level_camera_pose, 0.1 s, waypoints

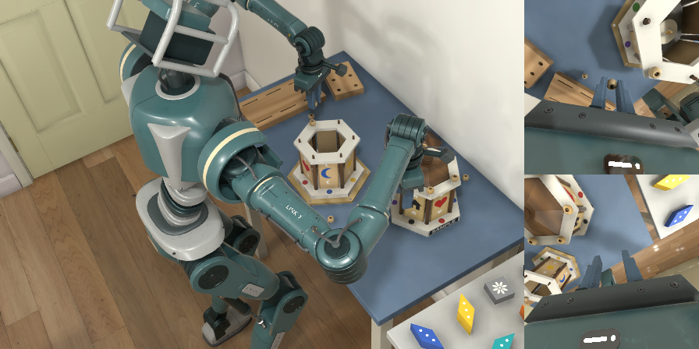R 183 1170 947, 0 100 0, 14 0 -99, 36. L -2 1248 1371, 0 100 0, -59 0 -81, 17. Base. Camera 1413, -9 74 66, 99 12 0
R546793487500600500514500401036 L500812593500600500441500419017 B500500500

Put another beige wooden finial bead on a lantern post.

L512805578500600501441500419008
